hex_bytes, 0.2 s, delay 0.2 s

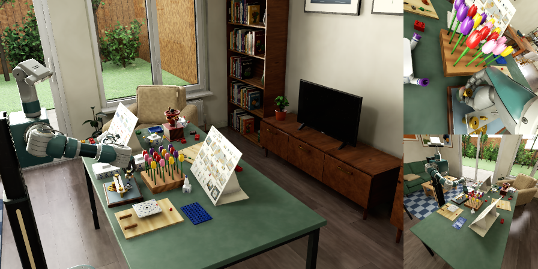R -446 943 1782, -2 100 1, 97 2 -23, 15, tips 11 30 124, 24 61 125, 6 60 124, -10 40 61, -21 40 54. Base. Camera 1787, -1 38 92, 100 4 0

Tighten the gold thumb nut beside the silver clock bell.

7FC7F77F78097FE2C1CB48037F1801800800800800800800800800800800800800800800800
